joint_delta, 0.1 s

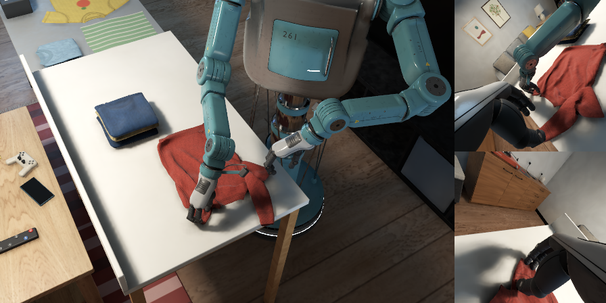R joints 42 5 -31 55 -5 -61 49, 611 -176 16, 0 0 -100, 95 -33 0, 29, tips 15 24 125, 21 68 126, 4 68 125. L joints 71 27 -78 92 70 -55 1, 494 24 175, 0 0 -100, -49 87 0, 40, tips 15 -19 124, 21 -74 125, 4 -74 125. Torso joints 418. Base. Camera 1308 57 1171, -63 -15 -76, -26 96 3

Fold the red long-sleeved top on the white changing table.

R499499499494499504501480t502516496i500490497m500496499 L500499500499501500499501t500500500i500501500m500500500 B500500500
